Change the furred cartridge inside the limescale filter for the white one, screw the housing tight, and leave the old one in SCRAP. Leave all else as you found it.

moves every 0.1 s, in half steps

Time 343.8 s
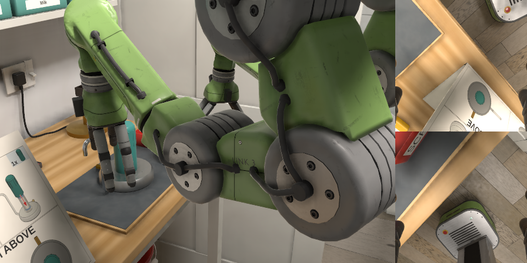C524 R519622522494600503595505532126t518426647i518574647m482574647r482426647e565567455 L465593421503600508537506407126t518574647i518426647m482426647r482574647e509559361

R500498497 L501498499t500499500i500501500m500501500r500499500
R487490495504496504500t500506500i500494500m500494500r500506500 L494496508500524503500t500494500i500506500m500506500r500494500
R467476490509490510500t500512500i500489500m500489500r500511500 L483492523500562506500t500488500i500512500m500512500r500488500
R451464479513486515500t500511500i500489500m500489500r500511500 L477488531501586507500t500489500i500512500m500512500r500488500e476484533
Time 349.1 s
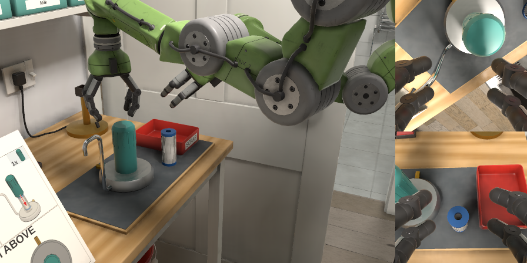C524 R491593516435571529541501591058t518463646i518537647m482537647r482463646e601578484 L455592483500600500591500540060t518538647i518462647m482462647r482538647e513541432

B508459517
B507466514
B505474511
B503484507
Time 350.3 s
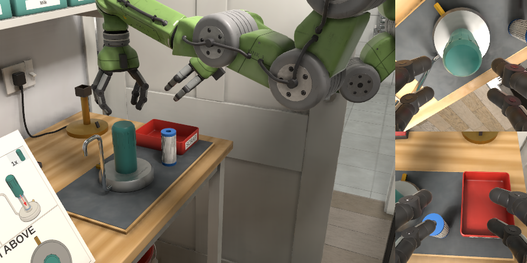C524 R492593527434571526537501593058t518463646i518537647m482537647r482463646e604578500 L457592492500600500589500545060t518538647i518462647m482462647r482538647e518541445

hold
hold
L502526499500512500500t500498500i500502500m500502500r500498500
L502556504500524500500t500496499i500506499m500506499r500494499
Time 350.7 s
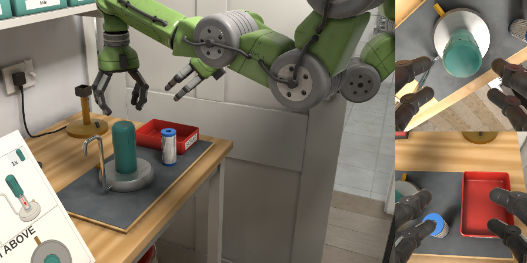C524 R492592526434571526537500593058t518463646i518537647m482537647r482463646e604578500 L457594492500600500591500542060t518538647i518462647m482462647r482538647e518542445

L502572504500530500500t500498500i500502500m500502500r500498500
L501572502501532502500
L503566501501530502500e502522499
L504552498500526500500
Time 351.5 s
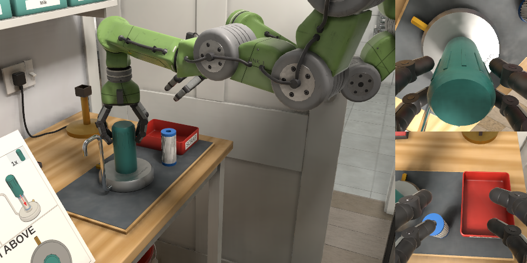C524 R492593526434571526537500593058t518463646i518537647m482537647r482463646e604577500 L458613493500600500599500513055t518536647i518465647m482465647r482535647e518547445

hold
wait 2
Lt500495500i500505500m500505500r500495500
hold
Lt500495500i500505500m500505500r500495500
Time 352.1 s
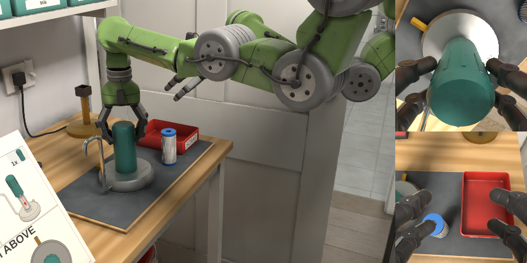C524 R492593526434571526537500593058t518463646i518537647m482537647r482463646e604577500 L458613493500600500599500513048t518532647i518468647m482468647r482532647e518548445

Lt500495500i500505500m500505500r500495500
Lt500495500i500506500m500501500r500495500
Lt500499499i500502499m500502499r500498499
Lt500487496i500519494m500520494r500481494
Lt500475491i500536485m500537485r500464485
Lt500467486i500546477m500547477r500454477
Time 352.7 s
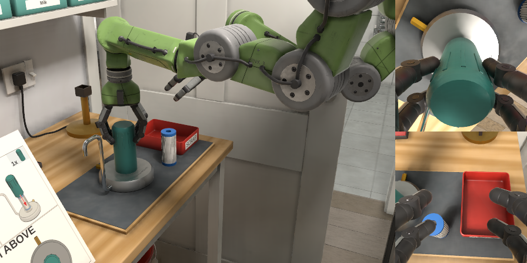C524 R492593526434571526537500593058t518463646i518537647m482537647r482463646e604578500 L458613493500600500599500513040t519528646i518471646m482471646r482529646e518548445

hold
L502496499500488500500t499470487
L502496499500466500500
L502496499499438503500
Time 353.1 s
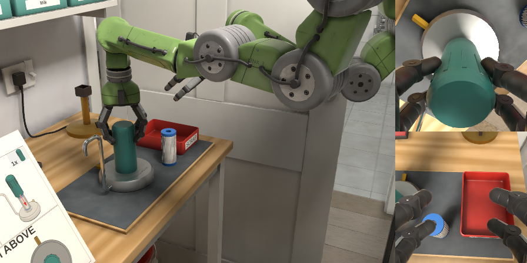C524 R492593526434571526537500593058t518463646i518537647m482537647r482463646e604577500 L457613493500600500597500524038t519526646i518473646m482471646r482528646e518548445

L502496499499412503500
L503496496500396500500
L503496496500390500500
L504496498500390500500
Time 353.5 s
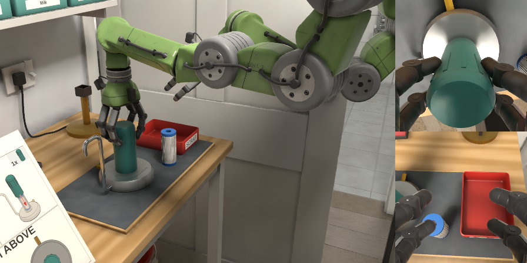C524 R492593527434571526537500593058t518463646i518537647m482537647r482463646e604577500 L457613493500600500557500582038t519526646i518473646m482471646r482528646e518552445

L504496498501390502500
L504496498498392501500
L504496500498392501500
L504496500500392500500
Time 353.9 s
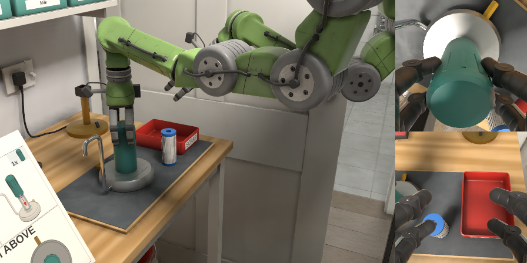C524 R492593526434571526537500593058t518463646i518537647m482537647r482463646e604577500 L457613492500600500478500597038t519526646i518473646m482471646r482528646e518556445

L504496500500392500500
L504496500500392500500
L503496501498392501500
L503496501498392501500
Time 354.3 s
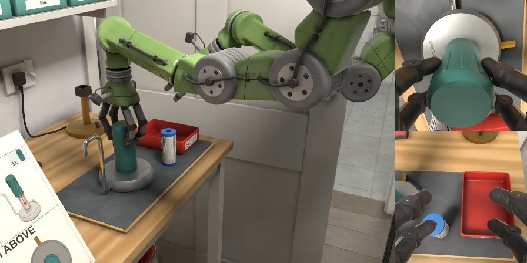C524 R492592526434571526537500593058t518463646i518537647m482537647r482463646e604577500 L457613492500600500414500551038t519526646i518473646m482471646r482528646e518559445

L503496501500390500500
L503496501500390500500
L503496501500392500500
L503496501500392500500
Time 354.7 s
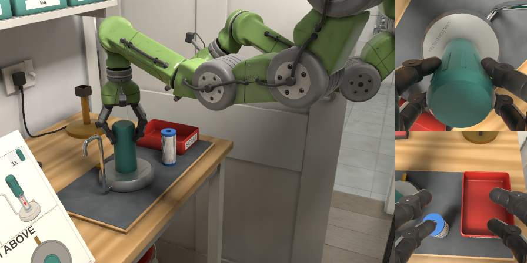C524 R492593526434571526537500593058t518463646i518537647m482537647r482463646e604577500 L458613492500600500404500471038t519526646i518473646m482471646r482528646e518563445

L501496502500392500500
L501496502500392500500
L501496502500392500500
L501496502500392500500
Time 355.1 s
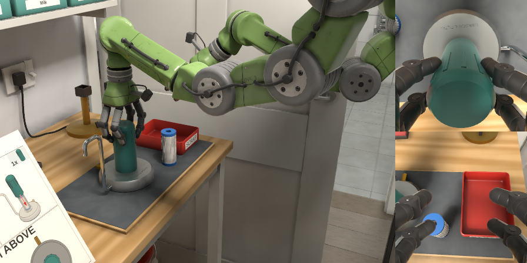C524 R492592526434571526537500593058t518463646i518537647m482537647r482463646e604577500 L458613492500600500456500410038t519526646i518473646m482472646r482528646e517565446

L500496500500392500500
L500496500500392500500
L500496500500392500500
L500496500500392500500
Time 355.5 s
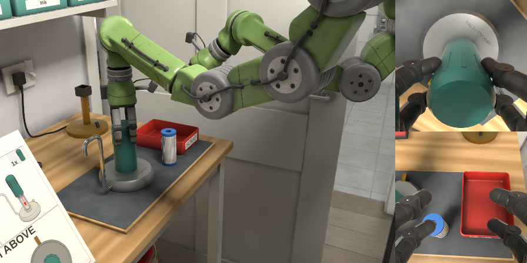C524 R492593526434571526537500593058t518463646i518537647m482537647r482463646e604578500 L458613493500600500536500407038t519526646i518473646m482472646r482528646e517568446

L500496500501392502500
L500496500501392502500
L502496499500392500500
L501496497500392500500i501543478m501544478r501456478
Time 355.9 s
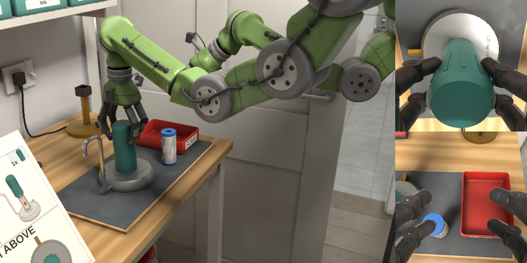C524 R492593526434571526537500593058t518463646i518537647m482537647r482463646e604578500 L458613493500600500593500462038t519526646i518473646m482471646r482528646e516570446

L501496497500392500500i501543478m501544478r501455477
L502496499501416502500i501543478m501545477r501455477
L502496499501460502500i501543478m501545477r501455477
L502496499500490500500i501543478m501544478r501456478
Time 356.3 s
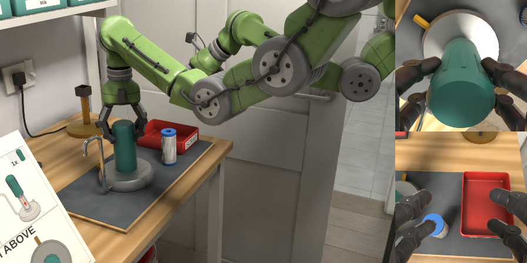C524 R492593526434571526537500593058t518463646i518537647m482537647r482463646e604577500 L457613493500600500598500520038t519526646i518473646m482471646r482528646e516571447

Li501543478m501544478r501456478
Li501543478m501545477r501455477
Li501543478m501545477r501455477
Li501543478m501544478r501455477
L501492497i501543478m501544478r501456478
Li501543478m501544478r501456478
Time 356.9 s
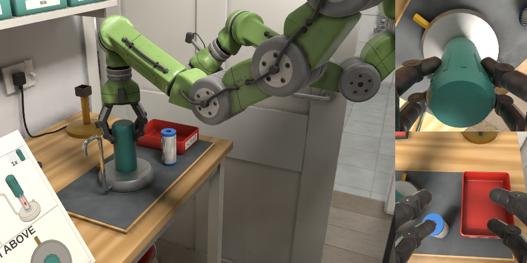C524 R492593526434571526537500593058t518463646i518537647m482537647r482463646e604578500 L457613493500600500598500520038t519526646i518473646m482472646r482528646e516570447

Li501543478m501545477r501455477
Li501543478m501545477r501455477
Li502543478m502545477r502455477
Lt499477491i501534485m501535485r501465485
Lt500492498i500512497m500513497r500487497
Lt500501500i500499500m500499500r500500501
Lt500501500i500499500m500499500r500501500
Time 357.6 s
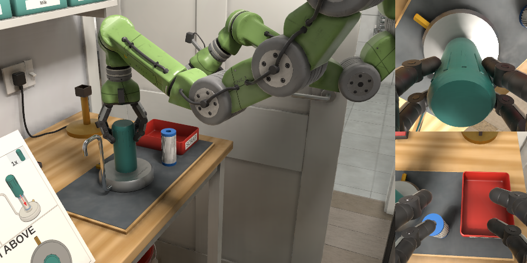C524 R492593526434571526537501593058t518463646i518537647m482537647r482463646e604577500 L457612493500600500598500520041t520528646i518472646m482471646r482530647e516570447

Lt500501500i500499500m500498500r500501500
Lt500501500i500499500m500498500r500501500
Lt499505500i500495500m500495500r500504500
Lt499507500i500492500m500494500r500506499
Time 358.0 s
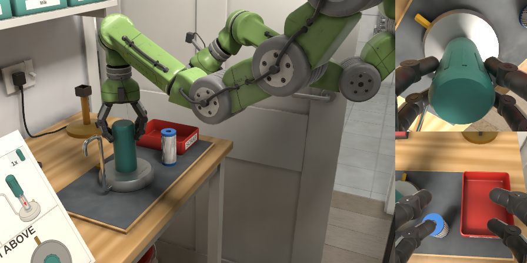C524 R492593526434571526537500593058t518463646i518537647m482537647r482463646e604577500 L457612493500600500598500520046t519531646i518469646m482468646r482533647e516570447

Lt499507500i500493500
Lt500503500i500496500r500502500
L504500498500506500500i500499500m500499500
L504500498500544500500
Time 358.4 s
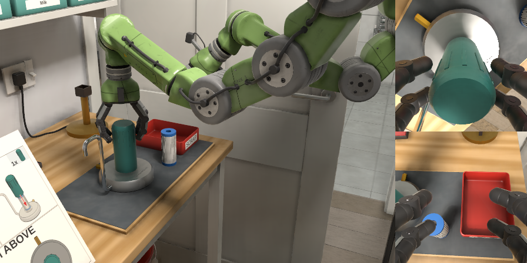C524 R492593526434571526537500593058t518463646i518537647m482537647r482463646e604577500 L457612493500600500598500518058t519537646i518463646m482463646r482537647e516570447

L502498499500584500500
L502498499500602500500
L504498498500604500500
L504498498500604500500
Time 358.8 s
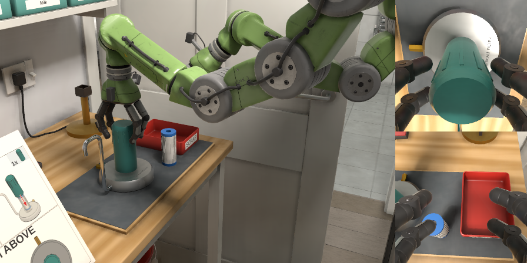C524 R492593526434571526537500593058t518463646i518537647m482537647r482463646e604577500 L457612493500600500587500451058t519537646i518463646m482463646r482537647e516569446

L502500499500606500500
L502498499502606499500
L502498499500604500500
L502498499500604500500
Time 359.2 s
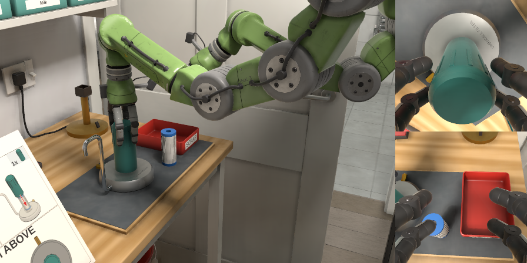C524 R492593526434571526537500593058t518463646i518537647m482537647r482463646e604577500 L457612493500600500526500403058t519537646i518463646m482463646r482537647e517568446

L502498499500604500500
L503498496500604500500
L504498498500604500500
L502498499500606500500
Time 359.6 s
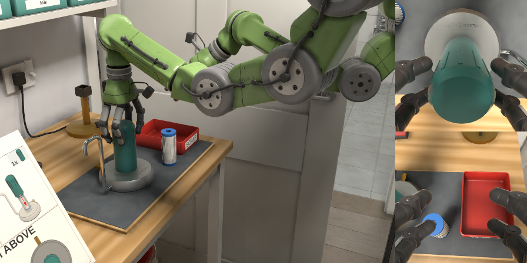C524 R492593526434571526537500593058t518463646i518537647m482537647r482463646e604578500 L457612493500600500449500414058t519537646i518463646m482463646r482537647e517566446

L502500499500606500500
L502498499500604500500
L502498499500604500500
L502498499500604500500
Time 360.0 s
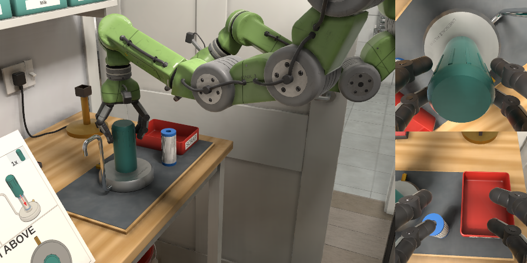C524 R492593526434571526537500593058t518463646i518537647m482537647r482463646e604577500 L457612493500600500403500476058t519537646i518463646m482463646r482537647e517563446

L504498498500604500500
L501498497500604500500
L501498497500606500500
L502498499500606500500
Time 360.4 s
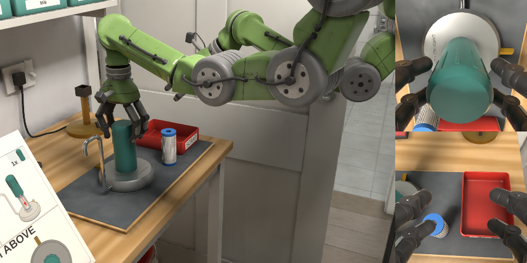C524 R492593526434571526537500593058t518463646i518537647m482537647r482463646e604577500 L457612493501600499415501553058t519537646i518463646m482463646r482537647e517560446

L502498499500604500500
L504498498502604499500
L504500498502606499500
L501500497501604502500
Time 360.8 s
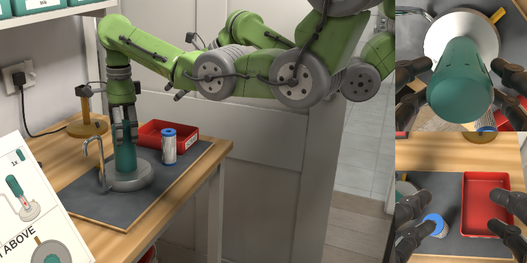C524 R492593526434571526537500593058t518463646i518537647m482537647r482463646e604578500 L457612493500600500478501598058t519537646i518463646m482463646r482537647e518557445

L502498499501604502500
L502498499500606500500
L502498499500606500500
L502498499500604500500
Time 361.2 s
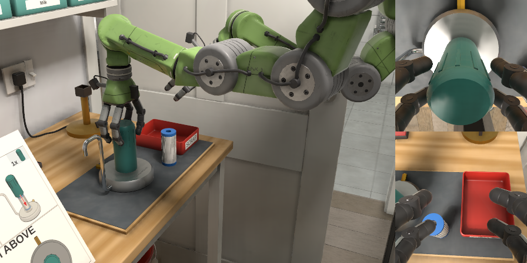C524 R492593526434571526537500593058t518463646i518537647m482537647r482463646e604577500 L457612493500600500554500584058t519537646i518463646m482463646r482537647e518554445

L502498499500600500500
L502498499500584500500
L501498497502564499500
L503498496502554499500
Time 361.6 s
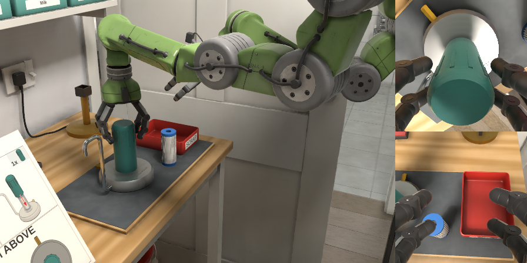C524 R492593526434571526537500593058t518463646i518537647m482537647r482463646e604578500 L457612493500600500594500535058t519537646i518463646m482463646r482537647e518552445

L504498498500548500500
L504500498500528500500
L502498499500508500500
hold
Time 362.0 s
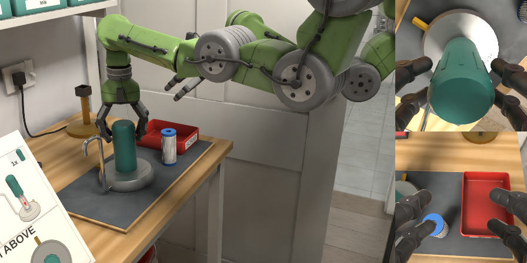C524 R492592526434571526537500593058t518463646i518537647m482537647r482463646e604577500 L457612493500600500599500513058t519537646i518463646m482463646r482537647e518548445

L502498499500500500500
hold
hold
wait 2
L502500499
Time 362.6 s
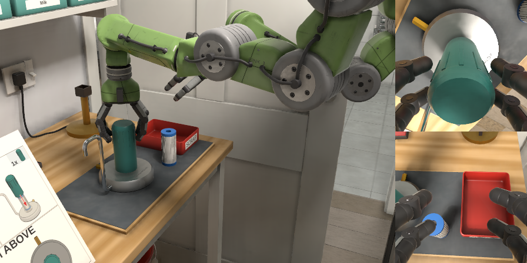C524 R492593526434571526537500593058t518463646i518537647m482537647r482463646e604577500 L457612493500600500599500513058t519537646i518463646m482463646r482537647e518547445

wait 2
Lr500499500
Lt500495500i500505500m500505500r500495500
hold
Li500505500m500505500r500495500
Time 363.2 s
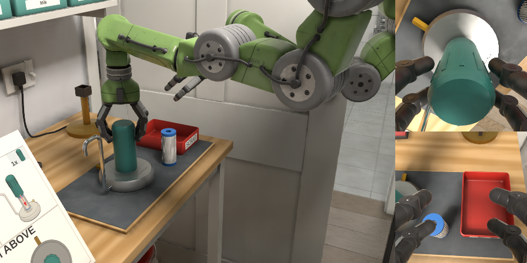C524 R492593526434571526537500593058t518463646i518537647m482537647r482463646e604577500 L457612493500600500599500513052t519534646i518466646m482466646r482534647e518548445

Lt500496500i500505500m500505500r500495500
Lt500496500i500505500m500505500r500495500
Lt500496500i500505500m500505500r500499500
Lt500496500i500501500m500499500
Lt500493498i500511497m500512497r500487496
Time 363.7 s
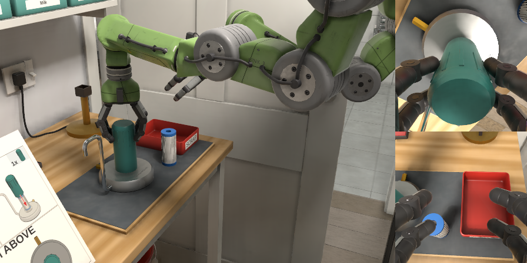C524 R492593526434571526537500593058t518463646i518537647m482537647r482463646e604577500 L457612493500600500599500513043t519529646i518470647m482470647r482531647e518548445

Lt500480494i500529490m500529490r500468489
Lt500470487i500544479m500544479r500455478
Re498502501 L502498499500486500500t499469486i500544477m500545477r500454477e496492502
L502498499500464500500i500543478
L502496499500436500500t499470487m500544478
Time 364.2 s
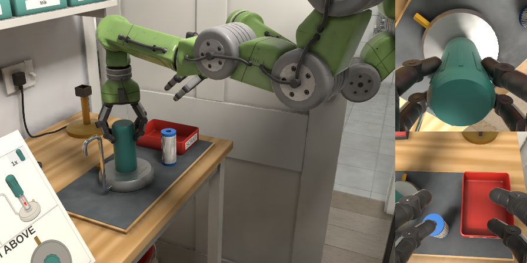C524 R492592526434571526537501593058t518463646i518537647m482537647r482463646e604578500 L457612493500600500597500525038t519527645i518473646m482472646r482528646e518547445

L502496499500410500500r500456478
L502496499500396500500
L502496499499392503500
L502496499499392503500
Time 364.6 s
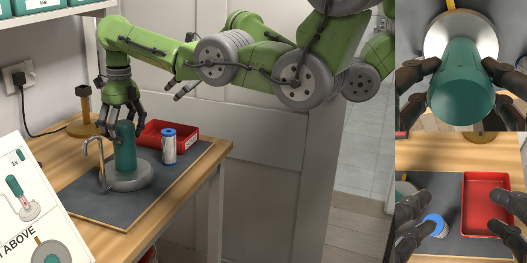C524 R492592526434571526537500593058t518463646i518537647m482537647r482463646e604578500 L457612493500600500555500584038t520526645i518473646m482472646r482528646e518551445

L502496499500392500500
L502496499500392500500
L502496499500390500500
L502496499500392500500
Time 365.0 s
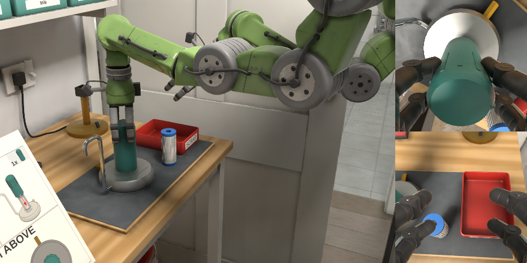C524 R492593526434571526537500593058t518463646i518537647m482537647r482463646e604578500 L457612492500600500476500597038t520526645i518473646m482472646r482528646e518555445

L502496499498392501500
L503496501498392501500
L503496501500392500500
L503496501500392500500
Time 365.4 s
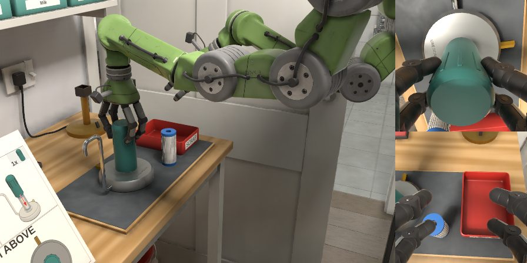C524 R492592526434571526537500593058t518463646i518537647m482537647r482463646e604578500 L457612492500600500413500549038t520526645i518473646m482472646r482528646e518558445

L501496502498390501500
L501496502498392501500
L500496500500392500500
L500496500500392500500
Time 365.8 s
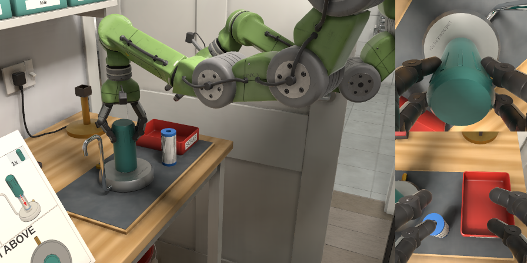C524 R492592526434571526537500593058t518463646i518537647m482537647r482463646e604578500 L457612492500600500405500469038t520526645i518473646m482472646r482528646e517562445

L501496502500392500500
L500496500500390500500
L500496500500392500500
L500496500500392500500
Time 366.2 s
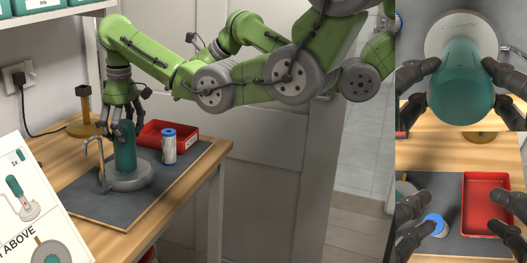C524 R492592526434571526537500593058t518463646i518537647m482537647r482463646e604578500 L458612492500600500458500409038t520526645i518473646m482472646r482528646e517565446

L500496500500392500500
L500496500500392500500
L500496500500392500500
L500496500500390500500
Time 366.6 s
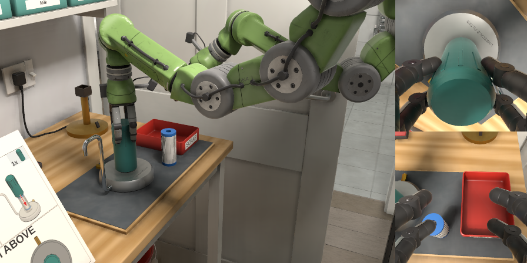C524 R492592526434571526537500593058t518463646i518537647m482537647r482463646e604578500 L458612493500600500537500407038t520527645i518473646m482472646r482528646e517567446

L500496500500392500500
L500496500500392500500
L500496500500392500500
L500496500500392500500
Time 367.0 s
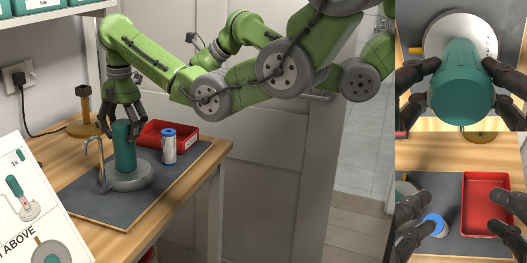C524 R492592526434571526537500593058t518463646i518537647m482537647r482463646e604578500 L457612493500600500593500464038t520527645i518473646m482472646r482528646e516569446

L500496500500392500500
L502496499500420500500
L502496499500464500500
Lt498470487i501543478m501544477r501456478
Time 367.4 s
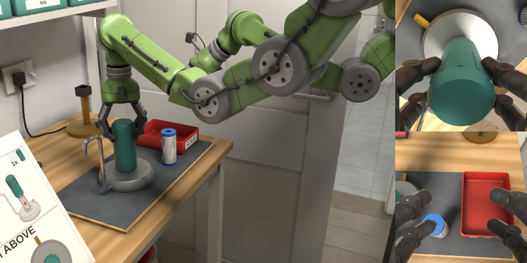C524 R492593526434571526537500593058t518463646i518537647m482537647r482463646e604578500 L457612493500600500598500520038t520527645i518473646m482472646r482528646e516570447

Li501543478m501544477r501456478
Lt499472488i501541480m501542479r501458480
Lt500486495i501522493m501522493r501478493
Lt501500500i500501500m500501500r500500501
Lt500501500i500499500m500499500r500501500
Lt500501500i500499500m500499500r500501500
L502498499t499501500i500499500m500498500
Lt500502500i500498500m500498500r500502500
Lt499507500i500492500m500493500r500506500
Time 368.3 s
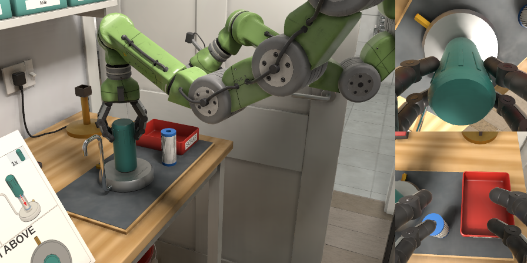C524 R492593526434571526537500593058t518463646i518537647m482537647r482463646e604578500 L457611493500600500598500520044t520530646i518470646m482469646r482532647e516570447

Lt499509500i500491500m500493500r500507499
Lt499505500i500494500m500495500r500506499
Lt499502501i500498500r500502500
L502498499500526500500
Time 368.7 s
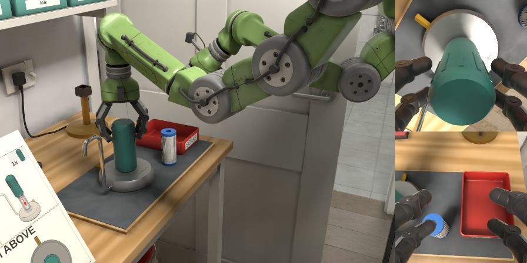C524 R492593526434571526537500593058t518463646i518537647m482537647r482463646e604578500 L457611493500600500598500520059t519537646i518463646m482463646r482538646e516570447

L502498499500570500500
L504500498501598502500r500499500
L503500496501604502500
L502498499500604500500
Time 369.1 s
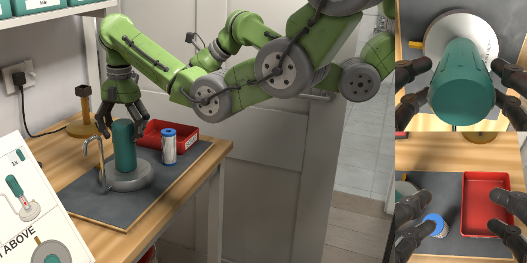C524 R492593526434571526537501593058t518463646i518537647m482537647r482463646e604578500 L457611493500600500591501458059t518537647i518463646m482463646r482537646e516569446

L502498499500606500500
L502498499500606500500
L501498497500604500500
L504498498500604500500
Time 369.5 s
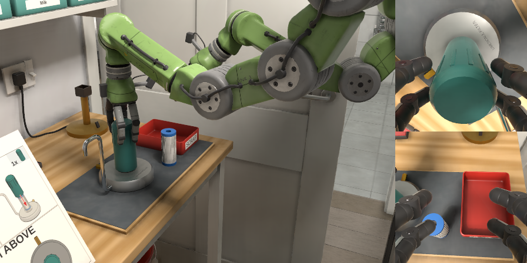C524 R492593526434571526537500593058t518463646i518537647m482537647r482463646e604578500 L457611493500600500533500406059t518537647i518463646m482463646r482537646e516567446

L504498498500604500500
L502498499500604500500
L502500499500606500500
L502498499500606500500
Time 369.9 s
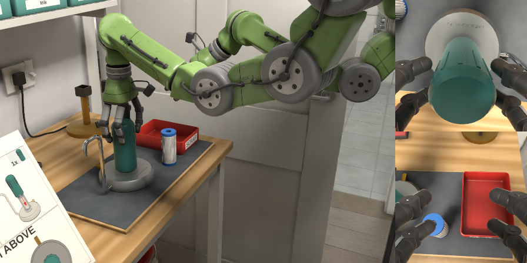C524 R492592526434571526537500593058t518463646i518537647m482537647r482463646e604578500 L457611493500600500455501410059t518537647i518463646m482463646r482537646e517565446

L501498497500604500500
L502498499500604500500
L502498499500604500500
L504498498500606500500
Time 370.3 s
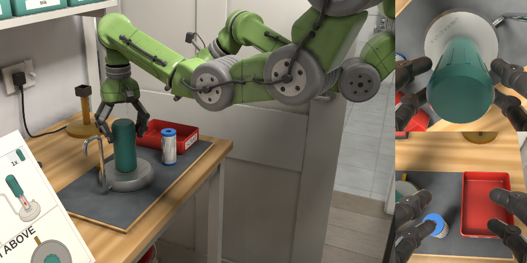C524 R492593526434571526537500593058t518463646i518537647m482537647r482463646e604578500 L457611493501600500405501469059t518537647i518463646m482463646r482537646e517563446

L504498498500604500500
L502500499500604500500
L502498499501604502500
L502498499500604500500
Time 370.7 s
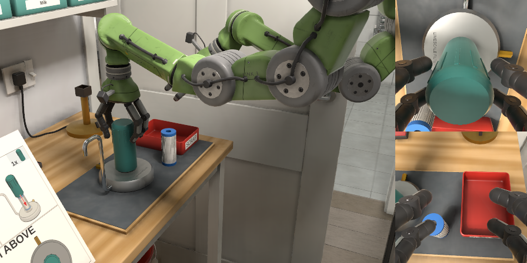C524 R492593526434571526537500593058t518463646i518537647m482537647r482463646e604578500 L457611493500600500411500546059t518537647i518463646m482463646r482537646e517560446

L501498497500604500500
L501498497502604499500
L504500498500606500500
L502498499500604500500
